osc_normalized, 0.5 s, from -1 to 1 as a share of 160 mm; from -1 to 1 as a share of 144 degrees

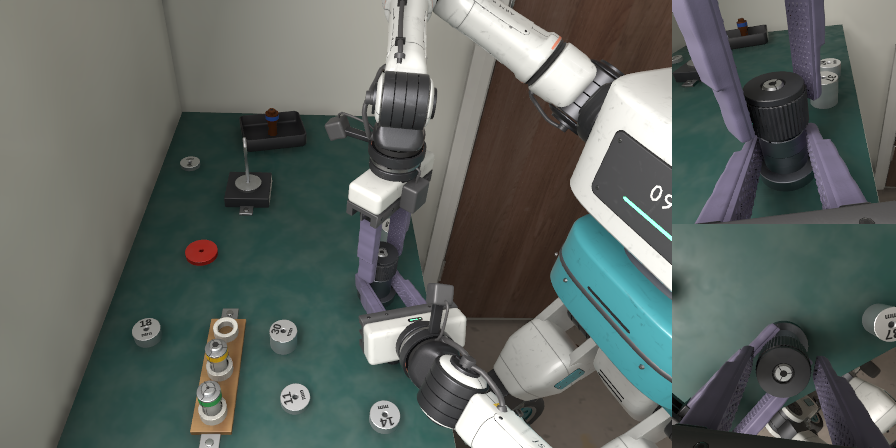R 397 -180 876, 0 0 -100, -85 -53 0, 59. L 397 -181 829, -9 -93 -34, -100 10 0, 42. Base. Camera 657 290 1428, -27 -69 -67, -94 33 4

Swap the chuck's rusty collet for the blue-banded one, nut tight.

[0.002, 0.001, -0.004, -0.001, 0.001, 0.157, 0.70, 0.000, 0.000, 0.000, 0.000, 0.000, 0.000, 0.51, 0.000, 0.000, 0.000]
